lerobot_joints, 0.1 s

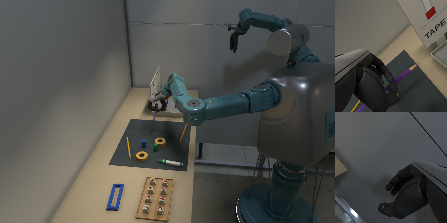R joints 143 11 -86 85 89 -115 102, 521 -60 361, 0 0 -100, 81 -58 0, 29, tips 15 25 125, 21 69 125, 4 69 125. L joints 90 71 -71 101 50 -86 76, 581 470 94, 0 0 -100, -69 -73 0, 0, tips 18 -37 106, 19 -54 108, 6 -44 65. Torso joints 158. Base. Camera -389 1133 776, 69 -53 -50, -61 -79 -1
{"right_j1.pos": 143.4, "right_j2.pos": 11.1, "right_j3.pos": -85.7, "right_j4.pos": 85.1, "right_j5.pos": 89.2, "right_j6.pos": -115.5, "right_j7.pos": 102.4, "right_grip.pos": 31, "right_thumb_x.pos": 15.1, "right_thumb_y.pos": 24.7, "right_thumb_z.pos": 124.6, "right_index_x.pos": 20.9, "right_index_y.pos": 69.4, "right_index_z.pos": 125.4, "right_middle_x.pos": 4.4, "right_middle_y.pos": 68.7, "right_middle_z.pos": 125.4, "left_j1.pos": 90.3, "left_j2.pos": 70.5, "left_j3.pos": -71.1, "left_j4.pos": 101.0, "left_j5.pos": 49.7, "left_j6.pos": -85.6, "left_j7.pos": 76.0, "left_grip.pos": 0, "left_thumb_x.pos": 17.9, "left_thumb_y.pos": -37.0, "left_thumb_z.pos": 106.1, "left_index_x.pos": 19.2, "left_index_y.pos": -54.2, "left_index_z.pos": 107.6, "left_middle_x.pos": 6.4, "left_middle_y.pos": -44.4, "left_middle_z.pos": 65.5, "t1.pos": 157.6, "forward.pos": 0.0, "left.pos": 0.0, "turn_left.pos": 0.0}

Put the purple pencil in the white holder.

{"right_j1.pos": 143.3, "right_j2.pos": 11.2, "right_j3.pos": -85.7, "right_j4.pos": 85.1, "right_j5.pos": 89.2, "right_j6.pos": -115.4, "right_j7.pos": 102.5, "right_grip.pos": 30, "right_thumb_x.pos": 15.1, "right_thumb_y.pos": 24.8, "right_thumb_z.pos": 124.6, "right_index_x.pos": 20.9, "right_index_y.pos": 69.7, "right_index_z.pos": 125.2, "right_middle_x.pos": 4.4, "right_middle_y.pos": 68.8, "right_middle_z.pos": 125.4, "left_j1.pos": 94.0, "left_j2.pos": 68.9, "left_j3.pos": -70.5, "left_j4.pos": 104.3, "left_j5.pos": 51.6, "left_j6.pos": -88.9, "left_j7.pos": 82.9, "left_grip.pos": 0, "left_thumb_x.pos": 18.0, "left_thumb_y.pos": -39.9, "left_thumb_z.pos": 105.0, "left_index_x.pos": 19.8, "left_index_y.pos": -50.7, "left_index_z.pos": 105.7, "left_middle_x.pos": 6.4, "left_middle_y.pos": -44.4, "left_middle_z.pos": 65.4, "t1.pos": 158.0, "forward.pos": 0.0, "left.pos": 0.2, "turn_left.pos": 0.0}
